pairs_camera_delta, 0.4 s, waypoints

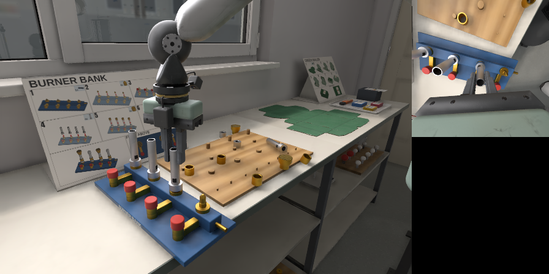R -66 41 523, -1 93 36, 91 15 -37, 19. Base. Camera 358, 1 -93 -36

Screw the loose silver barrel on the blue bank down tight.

position x=-1 y=+0 z=+0 rotation rx=-0.4 ry=+51.0 rz=+19.7 grip=-19 | base forward=+0 left=+0 turn_left=+0.0
